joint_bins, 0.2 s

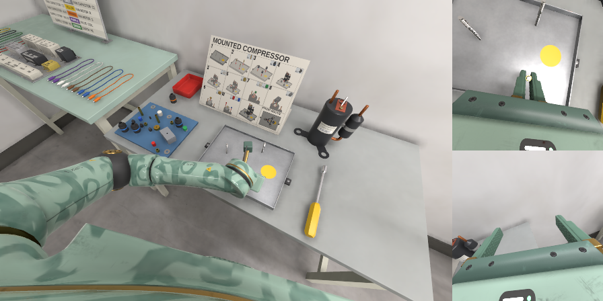R joints -40 52 44 127 24 -46 -109, 419 -570 292, 88 -40 -28, -43 -90 -6, 110. L joints 49 20 -83 109 44 -99 -79, 424 8 57, 52 -14 -85, -25 -97 0, 9. Torso joints 339. Base. Head 14 55. Camera 135 17 604, 56 14 -82, 24 -97 0

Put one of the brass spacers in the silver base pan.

128 128 128 128 128 128 128 255 127 128 126 124 123 134 127 0 128 128 128 128 128 128
